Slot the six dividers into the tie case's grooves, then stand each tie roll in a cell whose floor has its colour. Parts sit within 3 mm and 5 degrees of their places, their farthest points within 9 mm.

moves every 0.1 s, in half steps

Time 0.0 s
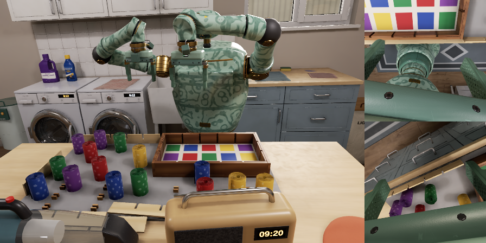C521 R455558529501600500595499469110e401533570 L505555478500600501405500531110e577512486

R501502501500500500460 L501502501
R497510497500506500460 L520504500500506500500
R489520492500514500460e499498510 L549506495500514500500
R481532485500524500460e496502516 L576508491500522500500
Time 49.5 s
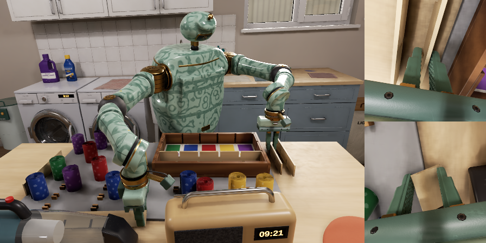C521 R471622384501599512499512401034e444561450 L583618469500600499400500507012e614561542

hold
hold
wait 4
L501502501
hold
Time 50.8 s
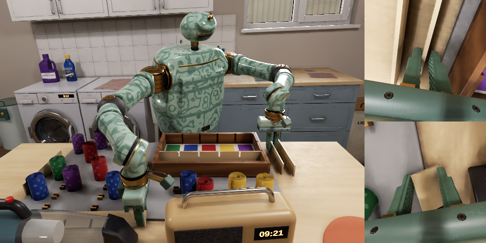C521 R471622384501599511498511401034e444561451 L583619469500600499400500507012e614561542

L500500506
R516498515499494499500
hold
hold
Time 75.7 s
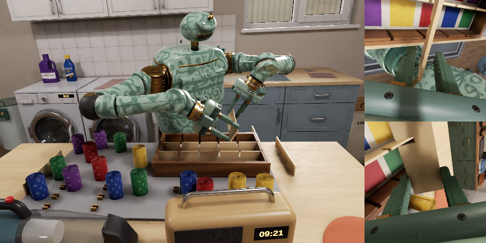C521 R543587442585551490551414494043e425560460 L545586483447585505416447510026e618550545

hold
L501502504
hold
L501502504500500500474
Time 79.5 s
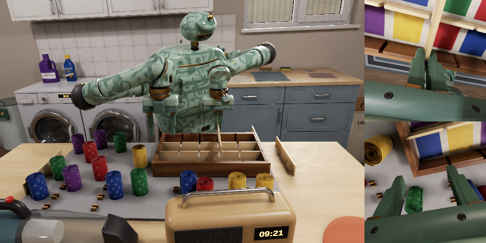C521 R483586443500600499600500492060e418553466 L532599479499600502400499508004e590535531

hold
R504498504
R507498504
hold
hold
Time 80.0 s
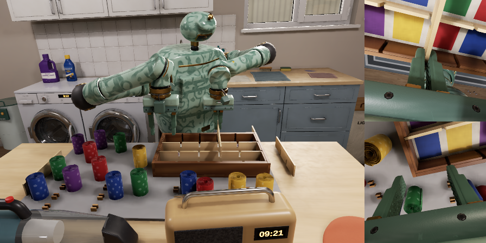C521 R484586443500600499600500492060e418553465 L532599479499600502400499508004e590535531

hold
L501506504501500499500
L501510504
L501514504501498499500
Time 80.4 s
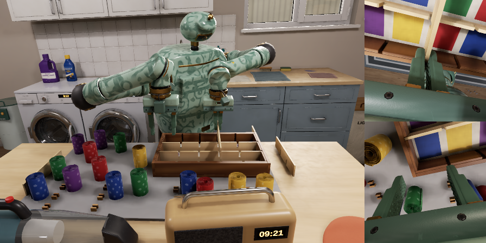C521 R484586443500600499600500492060e418553465 L532599479500600503400499508004e589535530

L503516503
L501512501500500500500
L501506501
L503508503497500500500
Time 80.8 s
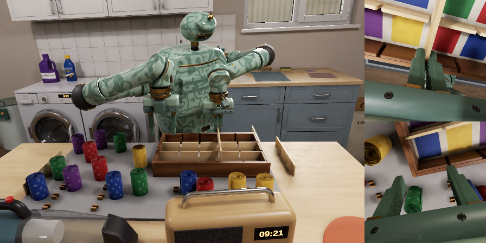C521 R484586443500600499600500492060e418553465 L532601478500600504400500507004e589536530

L501512504494500500500
L501514507493500501500
L501514507494500500500
L501510507497500500500
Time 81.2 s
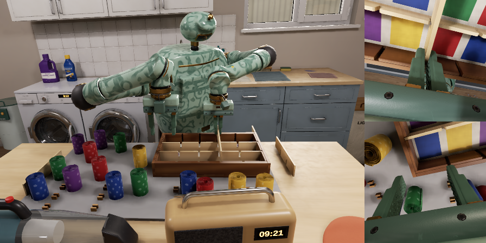C521 R484586443500600499600500492060e418553465 L532604479499600500400499507004e591538530

hold
L501502504
hold
L501504504
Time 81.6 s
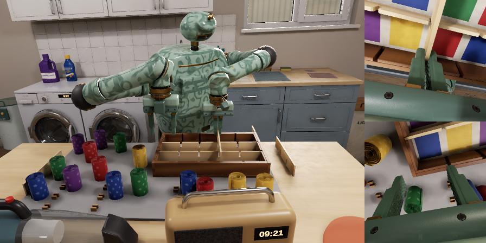C521 R484586443500600499600500492060e418553465 L532604479499600500400499508004e591538530

L501516504
L501528504
L501536504
L503536506
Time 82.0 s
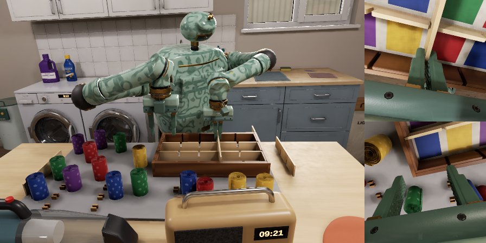C521 R484586443500600499600500492060e418553465 L532610478499600500400499508004e590541529

L503530506
L501520504
hold
hold
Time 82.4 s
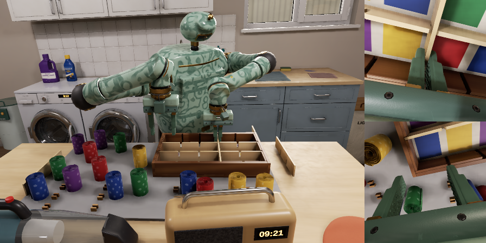C521 R484586443500600499600500492060e418553465 L532614479499600500400499508004e590544529

hold
hold
L501502504500500500518
hold
hold
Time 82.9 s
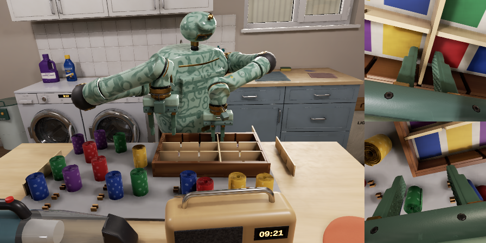C521 R484586443500600499600500492060e418553465 L532614478499600500400499508022e590544529

hold
L503498506
L503476506
L504450507
L513430513
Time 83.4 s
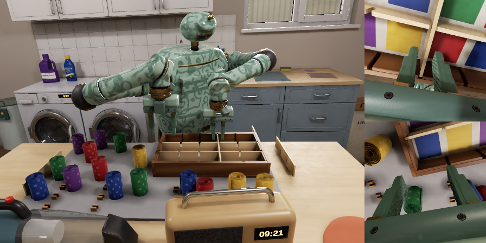C521 R484586443500600499600500492060e418553465 L532608479499600500400499508022e591540530

L529428519
L556458535
L577498547e543508519
L588516553e553524523
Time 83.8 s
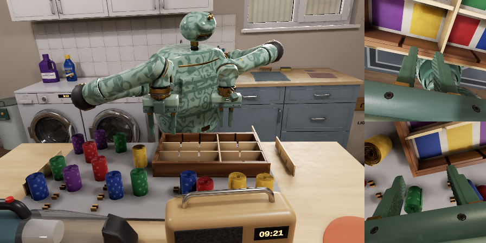C521 R483586443500600499600500492060e418553465 L543599485499600499400499508022e602534537

L588520553
L590522554
L590522554
L588522553
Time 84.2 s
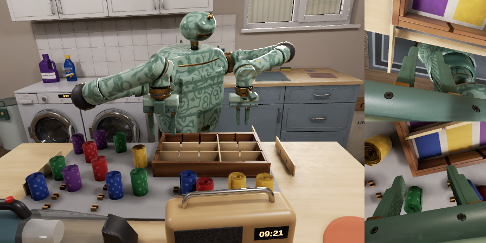C521 R484586443500600499600500492060e418553465 L562602495499600499400499508022e619537549

L580522547
L558528535
L533530521
L514522511
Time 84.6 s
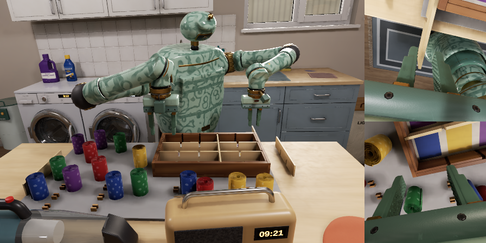C521 R484586443500600499600500492060e418553465 L574607502499600500400499508022e628542559

hold
hold
hold
hold
L501520504
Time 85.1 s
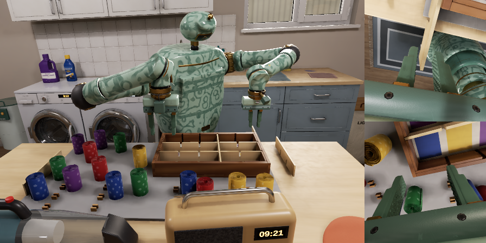C521 R484586443500600499600500492060e418553465 L575608502499600500400499508022e628542559

L503536503
L504542504
L503536506
L501522504
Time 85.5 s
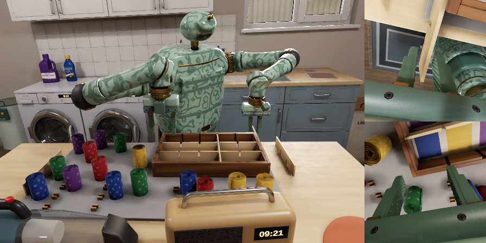C521 R484586443500600499600500492060e418553465 L575616502499600500400499508022e628547558

hold
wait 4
L503502506
hold
hold
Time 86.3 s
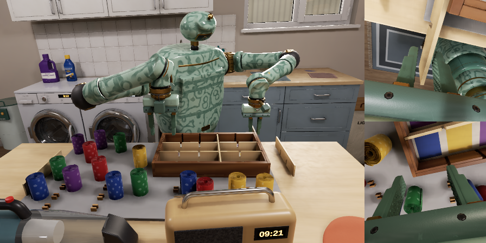C521 R484586443500600499600500492060e418553465 L575616502499600500400499508022e628548558

hold
L501502504500500500478
hold
hold
hold
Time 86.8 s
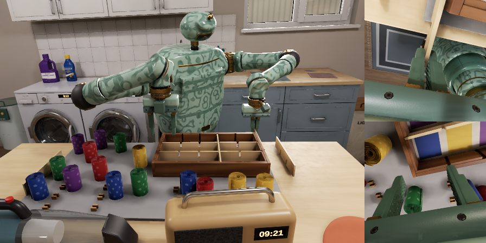C521 R484586443500600499600500492060e418553465 L575616502499600500400499508004e628548558

hold
hold
L501490504
L503466503
L504444501
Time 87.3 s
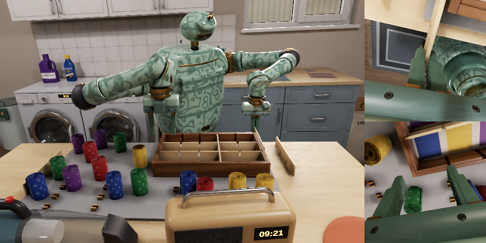C521 R484586443500600499600500492060e418553465 L575613502499600500400499508004e628545559

L503434500
L503430500
L501430499e467460468
L486448486
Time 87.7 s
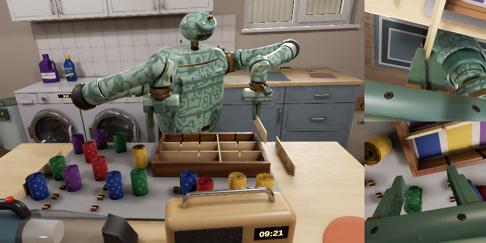C521 R484586443500600499600500492060e418553465 L576597501499600500400499508004e627535561

L457474461
L436494440501500499500
L426504433503500500500
L427508434
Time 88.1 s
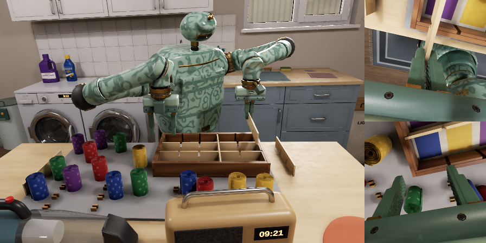C521 R483586443500600498600500492060e418553465 L563594489500600503400499508004e615532547

L430510440
L444518454500500500500
L467530474
L487530490
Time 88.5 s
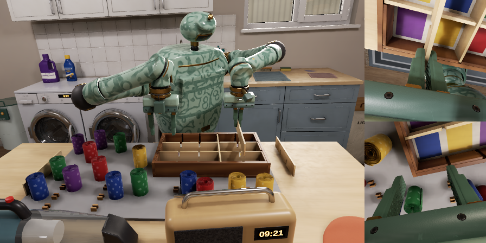C521 R483586443500600498600500492060e419553465 L551597478500600504400499508004e602535536

L499516501497500500500
hold
hold
hold
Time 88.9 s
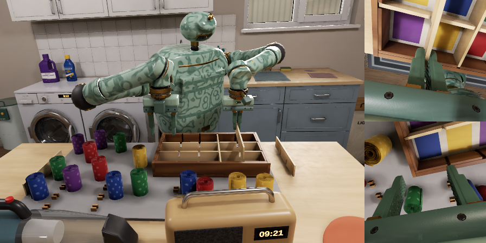C521 R484586443500600499600500492060e418553465 L550599478500600503400499508004e602536536

L503506503
L503508503503500500500
L501512504
L501516504
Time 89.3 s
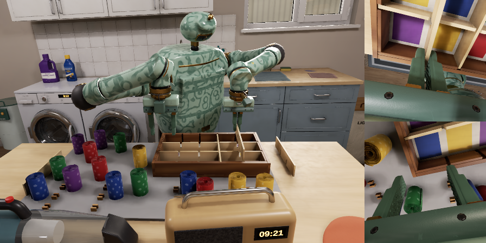C521 R484586443500600499600500492060e418553465 L550601477500600504400499508004e601537535

L501512501
L501506501
L500508503497500500500
L501512504494500500500
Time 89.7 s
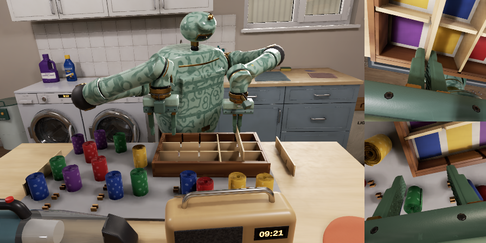C521 R484586443500600499600500492060e418553465 L550602477500600504400499508004e601538535

L503516506493500501500
L503516506494500500500
hold
hold
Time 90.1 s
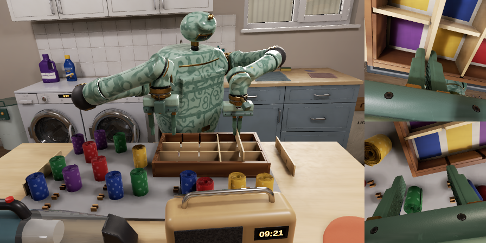C521 R484586443500600499600500492060e418553465 L550605477499600500400499508004e603540535

hold
hold
L501516504
L501532504
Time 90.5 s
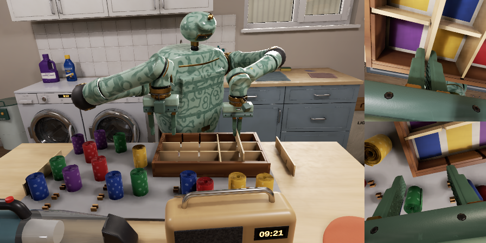C521 R484586443500600498600500492060e418553465 L550607477499600500400499508004e603540535

L501538504
L501534504
L501528504
L501520504
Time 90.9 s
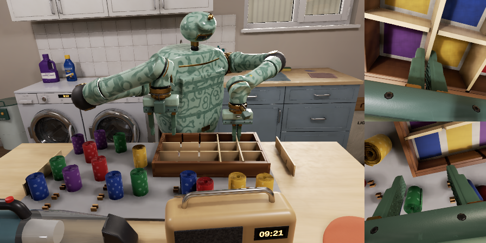C521 R484586443500600499600500492060e418553465 L550613477499600500400499508004e603545534

L501512504
hold
hold
L500502506
hold
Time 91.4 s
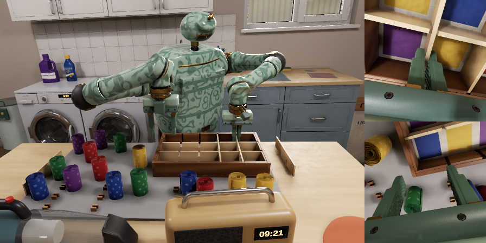C521 R484586443500600499600500492060e418553465 L550614477499600500400499508004e603545534

hold
hold
R503500506500500500460 L501502504500500500516
hold
hold
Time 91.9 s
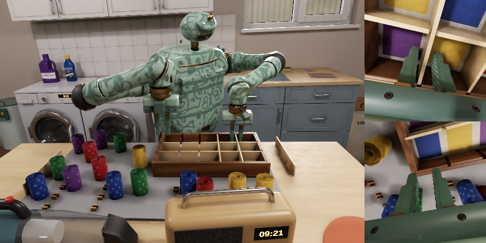C521 R484586443500600499600500492020e418553465 L550614477499600500400499508020e602545534

hold
hold
hold
L503490506
L503466506
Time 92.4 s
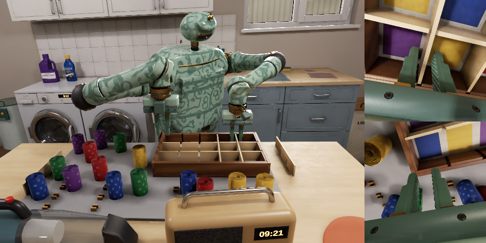C521 R484586443500600499600500492020e418553465 L550613477499600500400499508020e603545534

R513500507 L504440507
R538504509 L510420513
R568510513 L529420525
R594514516 L556442546
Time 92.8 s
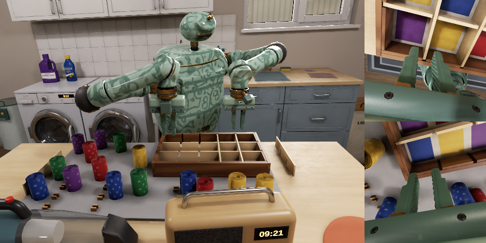C521 R491587444500600499600500492020e425554460 L553597479500600500400500508020e605535538

R606514517 L574466564
R608514519 L584478571500498500500
R608516519 L584480574
R608518519 L584482574500500500500
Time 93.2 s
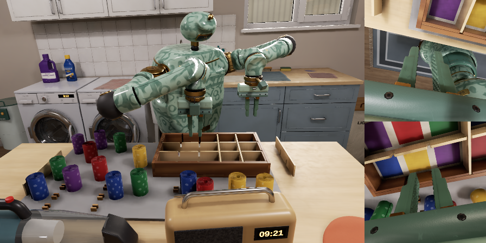C521 R514591447499600499600501492020e447557449 L570590493499600499400499507020e621530554

R606516517501498499500e576508482 L586484573
R606516517 L587482574
R606516517500500497500 L586482575
R606518517e574504499 L586482575
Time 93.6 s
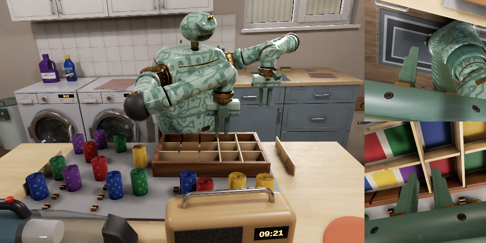C521 R536594451499600500600500492020e469558446 L588586508499600498400499507020e632530575

R606516517 L587484574
R606516517 L587484574
R605516516 L586484573
R605516516 L586484573
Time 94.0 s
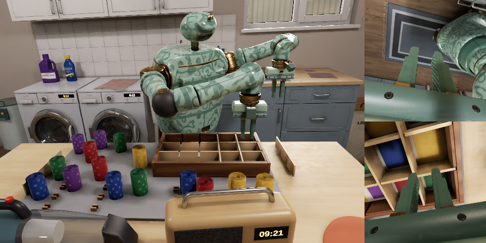C521 R560598454499600500600501492020e491557449 L606581523499600498400499507020e638532597

R605516516 L584484574
R608518516e577514536 L589482575
R603520514e577516542 L587482574
R596528513500500497500 L586484573
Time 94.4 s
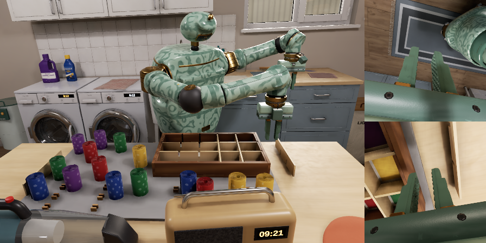C521 R582601457499600500600501492020e512557459 L624577538499600498400499507020e638537616

R579536510 L577486567503500500500
R547542507 L561490552
R518538504e500514500 L540494533
R504522499 L519498518
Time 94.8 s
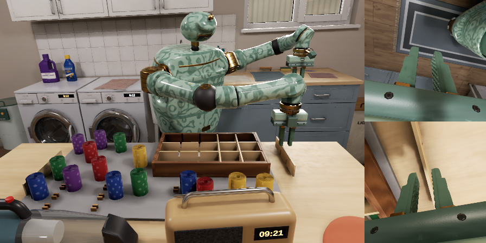C521 R594609459500600500600500492020e523560467 L637574548499600499400499508020e636540625

hold
hold
hold
hold
hold
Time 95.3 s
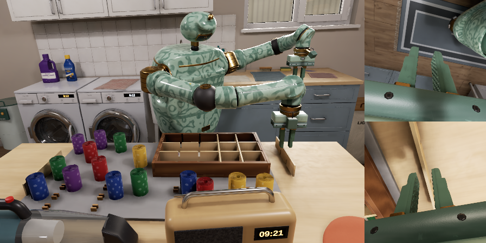C521 R594610458501600500600499492020e522560467 L637574549499600499400499507020e636540625

R497502503
hold
hold
hold
R501518504501498501500
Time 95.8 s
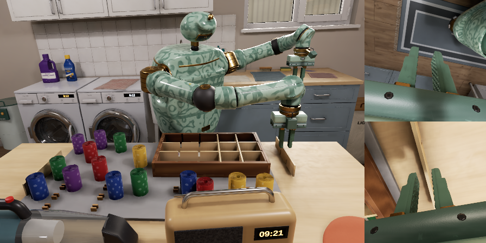C521 R593610458501600500600499492020e522560466 L637574549499600499400499507020e636540625

R501536504
R501542504
R500536506
R500522506
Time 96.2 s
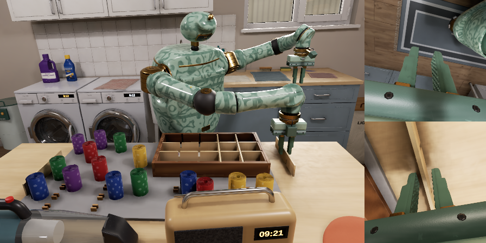C521 R594618459500600501600500493020e522564467 L637574549499600500400499507020e636540625

R500508503
hold
hold
R500500503500500500480
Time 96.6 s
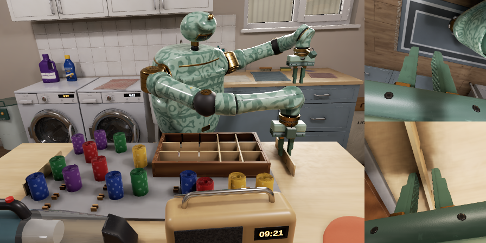C521 R594619459500600501600500493020e522565467 L637574549499600499400499507020e636540625

hold
hold
hold
R499496504
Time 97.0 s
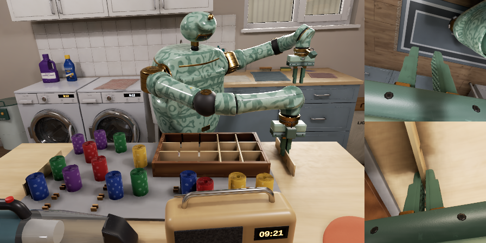C521 R594619458500600501600500493004e522565467 L637574549499600499400499507020e636540625

R499472504
R496444504
R479422504
R455418506e443466453
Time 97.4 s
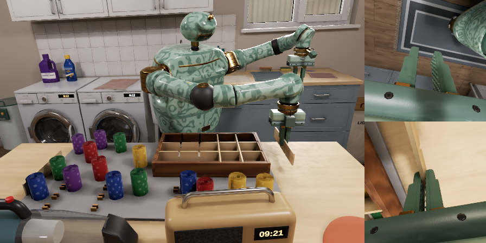C521 R590606459501600500600499493004e520558465 L637574549499600499400499507020e636540625

R427436507e419482440
R405464505
R394484505
R391496508503500503500
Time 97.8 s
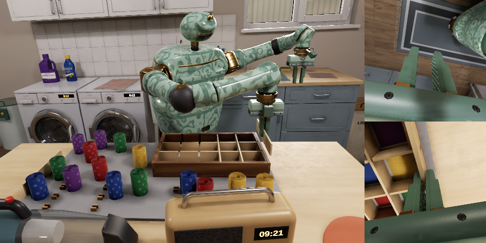C521 R570598459501600500600499493004e503555453 L637574549499600499400499507020e636540625

R390500510
R390500510
R390500507501500501500e375520476
R391500508
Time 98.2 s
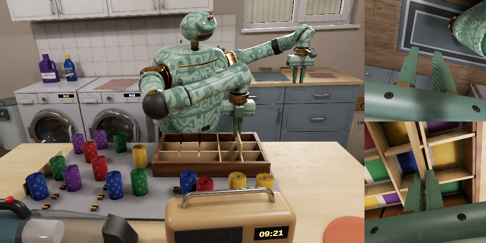C521 R546598460502600501600498493004e481557447 L637574549499600499400499507020e636540625

R391500508503500503500
R391500508
R395500510
R401500510501500501500
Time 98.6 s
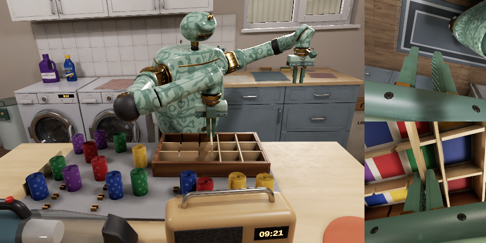C521 R523597460501600502600499493004e458558447 L637574549499600499400499507020e636540625

R427508507
R455514506
R480510506501500501500
hold
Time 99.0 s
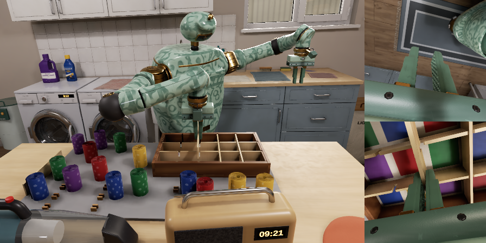C521 R514599460501600503600499493004e446558450 L637574549499600499400499507020e636540625

hold
R503502506
hold
R506508506503500500500
R507512507
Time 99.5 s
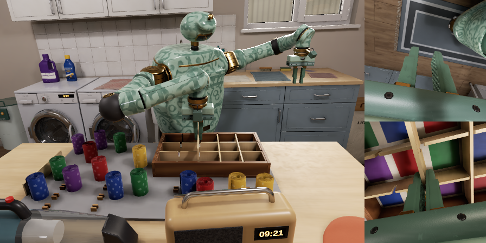C521 R514600461501600504600499493004e445559450 L637574549499600499400499507020e636540625

R506514506
R504512504
R501508501
R503504500
